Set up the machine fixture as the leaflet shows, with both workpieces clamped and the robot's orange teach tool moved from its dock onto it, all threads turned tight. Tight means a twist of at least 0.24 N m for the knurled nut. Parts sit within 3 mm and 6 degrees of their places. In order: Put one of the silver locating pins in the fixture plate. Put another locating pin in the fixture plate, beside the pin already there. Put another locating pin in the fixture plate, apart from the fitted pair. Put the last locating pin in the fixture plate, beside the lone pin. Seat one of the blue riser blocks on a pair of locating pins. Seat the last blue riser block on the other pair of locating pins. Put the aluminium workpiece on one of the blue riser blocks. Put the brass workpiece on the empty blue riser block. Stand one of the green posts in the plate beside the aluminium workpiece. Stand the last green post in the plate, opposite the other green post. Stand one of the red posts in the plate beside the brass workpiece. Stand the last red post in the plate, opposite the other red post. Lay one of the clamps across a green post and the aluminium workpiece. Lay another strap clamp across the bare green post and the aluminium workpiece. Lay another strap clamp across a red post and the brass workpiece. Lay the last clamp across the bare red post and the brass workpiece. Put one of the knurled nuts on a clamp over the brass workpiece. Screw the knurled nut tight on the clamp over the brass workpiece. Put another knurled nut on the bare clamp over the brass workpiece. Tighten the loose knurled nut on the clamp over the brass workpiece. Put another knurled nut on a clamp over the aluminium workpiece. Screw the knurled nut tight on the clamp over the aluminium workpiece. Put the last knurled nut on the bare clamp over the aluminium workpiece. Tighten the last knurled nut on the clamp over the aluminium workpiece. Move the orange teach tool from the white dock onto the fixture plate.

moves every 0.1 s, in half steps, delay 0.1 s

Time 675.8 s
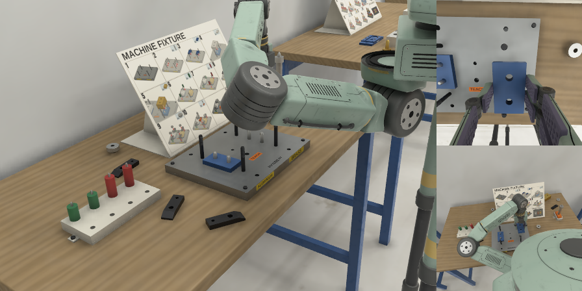C528 R519619525501600500560499580048e514578437

R497552494e510498485
R500536500
R500522500
R500508500
hold
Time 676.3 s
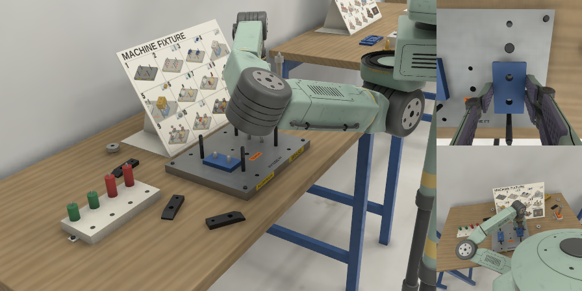C528 R519628525501600500560500580048e515579435

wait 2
R500498500
R500502500
R499504501
R500508503
R501508501
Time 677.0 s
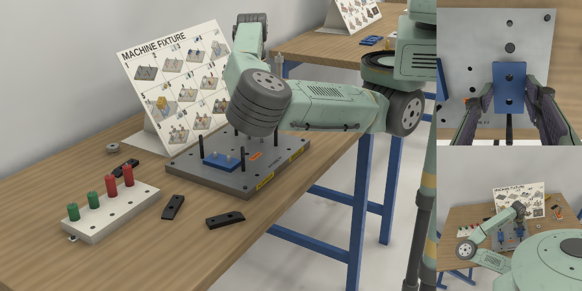C528 R519629525501600500560500580048e515579435

R501510499
R499510499
R500510500
R500508500
R500508500
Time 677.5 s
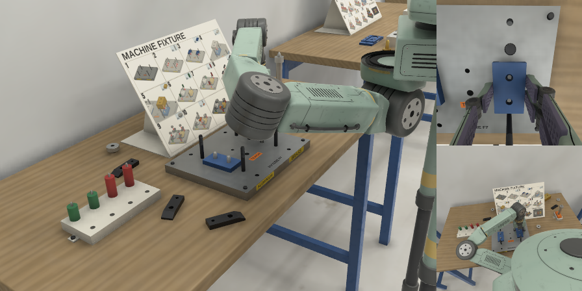C528 R519632525501600500560500580048e514580435

R500508500
R500510500
R500510500
R500510500
R500508500
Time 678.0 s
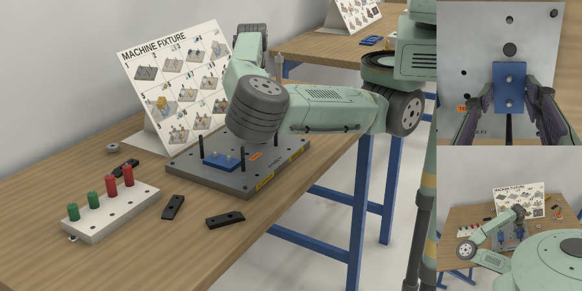C528 R519635525501600500560500580048e514581435

R500508500
R500508500
hold
R500504500
hold
R500498500
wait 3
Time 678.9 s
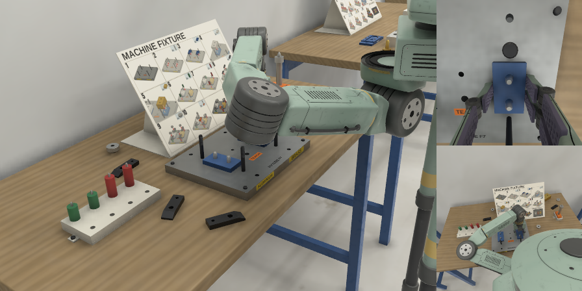C528 R519637525500600500560500580048e514582435

hold
hold
R500500500500500500515
hold
hold
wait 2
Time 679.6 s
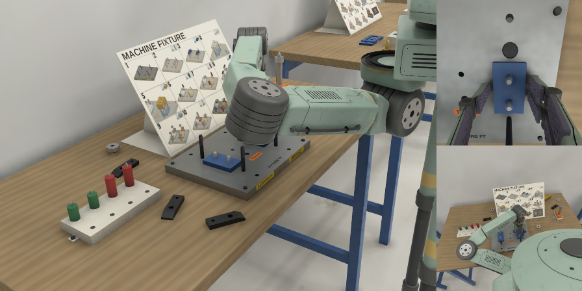C528 R519637525500600500560500580063e514582435

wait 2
R500494500
R501484501
R503468503
R507454504499500501515
R517450515499498501500
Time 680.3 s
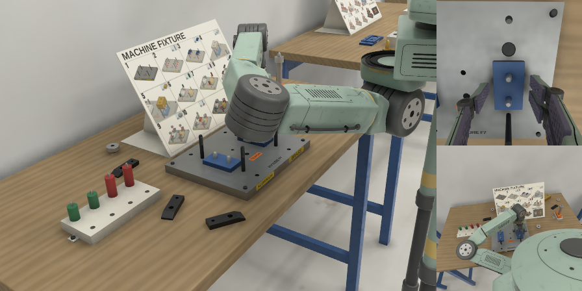C528 R519633525501600500560500580063e514581435

R530460529500496500500
R547476546500492500500
R562492562500490500500
R572502572500490500500e470476590
R576506574501490499500e464500601
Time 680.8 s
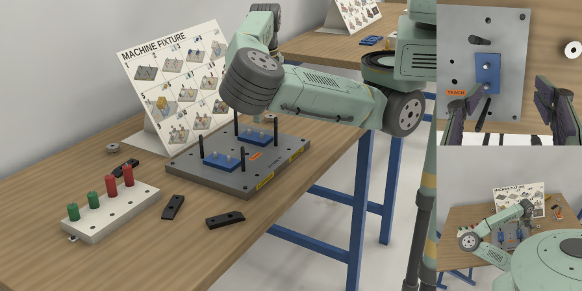C528 R529625534499600500556501583078e512571446

R578508575501488499500e465510614
R579506577501488499500e470514620
R578506575501488499500e485502617
R578506575501490499500e490510623
R578506575500490500500e499508623
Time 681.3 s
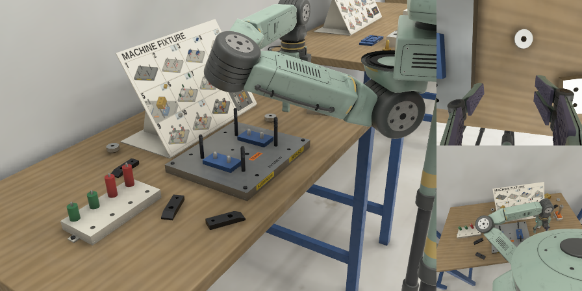C528 R549626554500600500547500588078e505571476

R579506577501488499500e513498621
R572506570503488500500e517506608
R565508562503490500500e518518599
R551514551501494499500e519514578
R542516541500494500500e519502557
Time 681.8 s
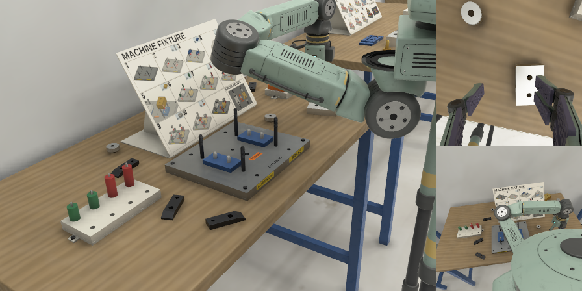C528 R568628572500600500538501592078e507573506

R528514526e513502537
R517512517501498499500
hold
R501502501
hold
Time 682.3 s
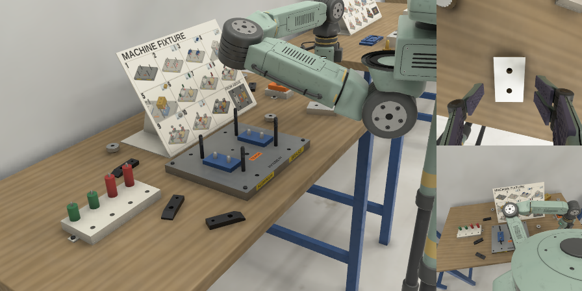C528 R575632579500600499535501594078e511574515

R500500500
hold
R500506500
R500512500
R499522501
R499532501
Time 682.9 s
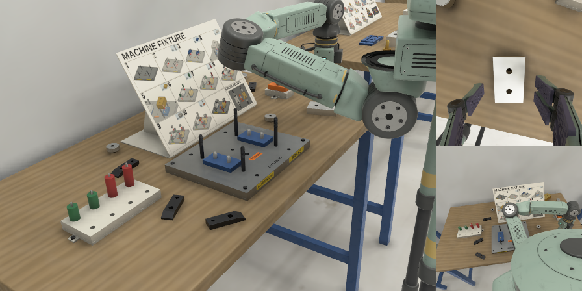C528 R575633579500600500535500594078e510574515

R499536499
R500534500501500501470
R500526500
R500516500
R500510500
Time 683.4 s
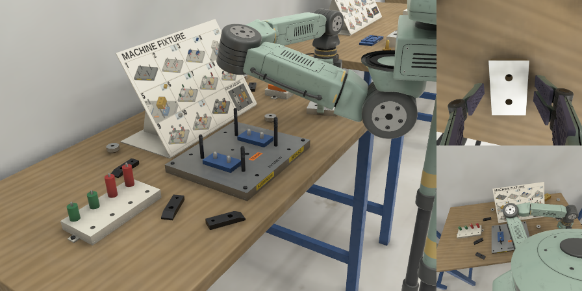C528 R574641579500600500535500594075e510577516

hold
hold
hold
hold
hold
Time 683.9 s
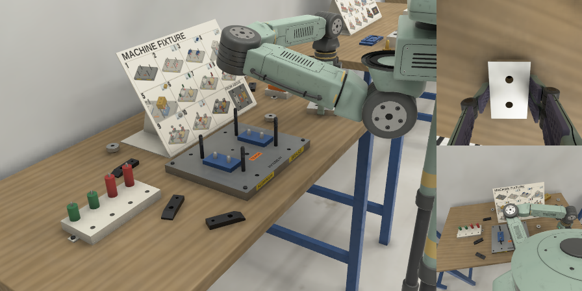C528 R574642579500600500535500594056e510578516

R499490499
R496480496
R488462487
R477450475499502499500
R459446454499504499500e480492436
R442452436500506500500e474500412
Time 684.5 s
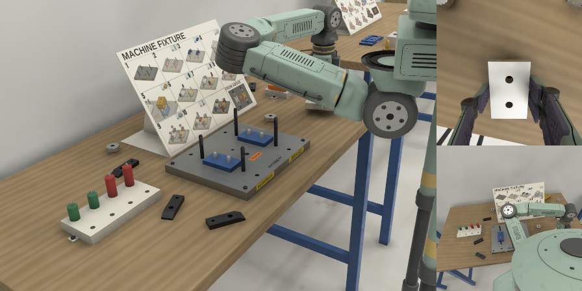C528 R572635576500600500536500593056e509575511

R430458423500508500500e474504395
R427460421499508501500e478508391
R428462422499508501500
R427462421497508500500
R423462419497508500500e506500381
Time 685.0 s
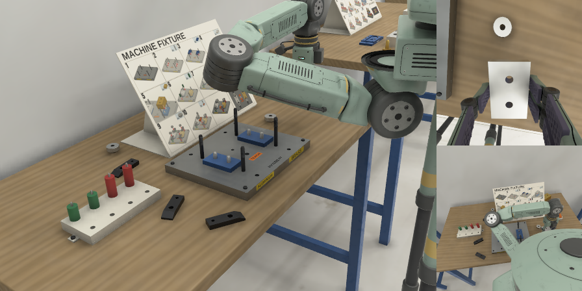C528 R555624558500600501542499591056e502577485

R425462419499508501500e517490379
R425460419499508501500e530480378
R427462421499506501500e535484386
R424468418497506500500e544486386
R424476418499508499500e550488394
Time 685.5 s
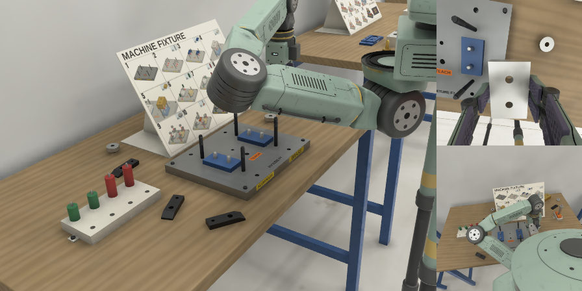C528 R535614537500600500548500588056e507576454

R423486416499508501500e559486397
R423494416499508501500e554500409
R421502415499508501500e558500416
R420506416500508500500e562494426
R424512418499508501500e558494436
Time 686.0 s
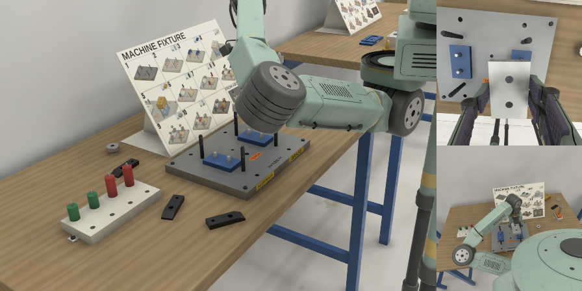C528 R513612513501600500555500584056e524574425

R427516421499508501500e545510449
R436530431499506501500e541506458
R449544447499504501500e533504468
R471550470
R488550487501502501500
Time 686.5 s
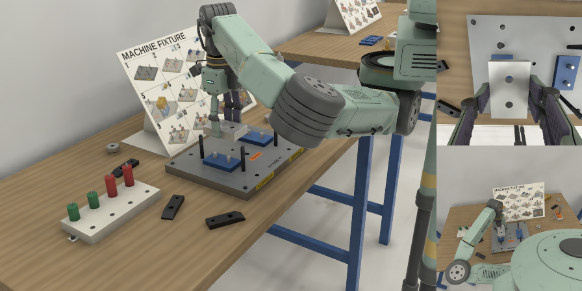C528 R498618497500600500559500581056e533575416

R496540496
R499526499
R501510501
hold
hold
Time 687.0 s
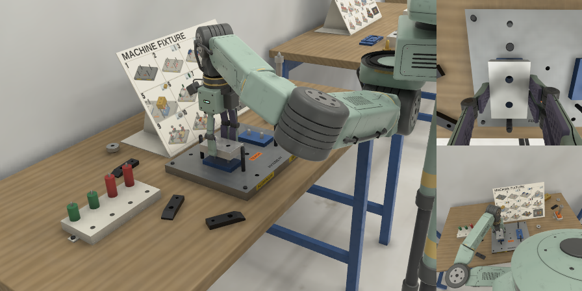C528 R497627495500600500560500580056e534580413

R500498500
R500500500
R499502501
R499506501
R500508500
R500510500
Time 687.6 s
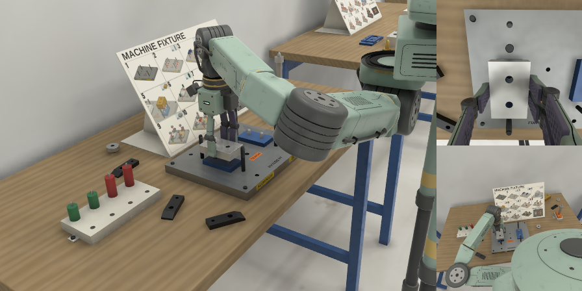C528 R496628495500600500560500580056e533580413

R500510500
R500510500
R500508500
R500508500
R500510500
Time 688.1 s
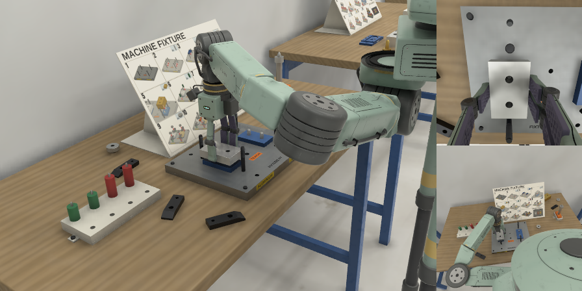C528 R496631495500600500560500580056e533581413

R501510499
R501510499
R500508500
hold
R500504500
hold
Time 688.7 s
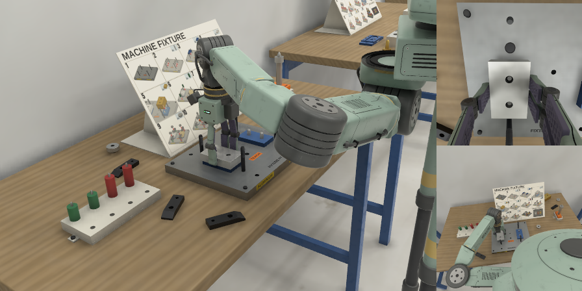C528 R496633495500600500560500580056e533583413

hold
R500498500
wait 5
R500500500499500499515
hold
hold
hold
